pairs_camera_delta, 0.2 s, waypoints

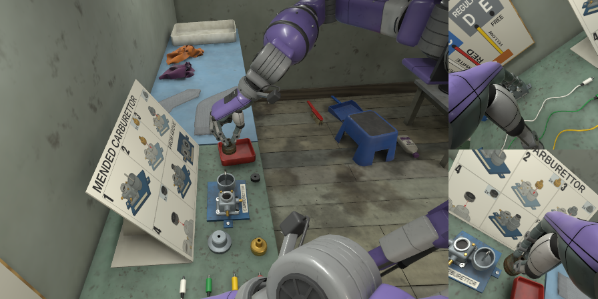R 10 -27 743, 6 76 65, -100 5 3, 6, tips 15 34 124, 24 52 126, 6 57 126, -11 43 56. L -16 250 360, 6 76 65, 100 -6 -2, 96, tips 15 12 123, 21 -106 124, 4 -106 125, -13 -107 122. Camera 623, -6 -76 -65

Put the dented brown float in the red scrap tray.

R: position x=+12 y=-25 z=+46 rotation rx=+0.4 ry=+2.6 rz=+2.3 grip=-6 thumb thumb_x=+0 thumb_y=+14 thumb_z=-4 index index_x=-2 index_y=-7 index_z=-3 middle middle_x=+0 middle_y=-8 middle_z=-4 ring ring_x=+0 ring_y=+0 ring_z=+0 | L: position x=+0 y=+0 z=+0
